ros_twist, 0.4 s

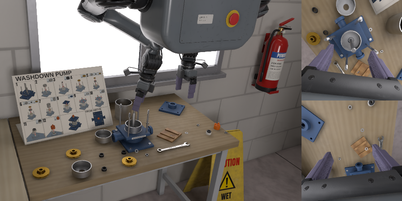R 362 -272 986, 0 -1 -100, -100 0 0, 94. L 342 -15 970, 14 15 -98, 76 -64 1, 83. Base. Camera -747 577 1570, 78 -47 -42, -48 -87 9

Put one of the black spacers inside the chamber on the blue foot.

right_twist: {linear: {x: 0.000, y: 0.000, z: 0.000}, angular: {x: 0.00, y: 0.00, z: 0.00}}
right_gripper: {position: 0.094}
left_twist: {linear: {x: -0.063, y: 0.088, z: 0.129}, angular: {x: -0.06, y: 0.04, z: 0.23}}
left_gripper: {position: 0.043}
cmd_vel: {linear: {x: 0.000, y: 0.000}, angular: {z: 0.000}}
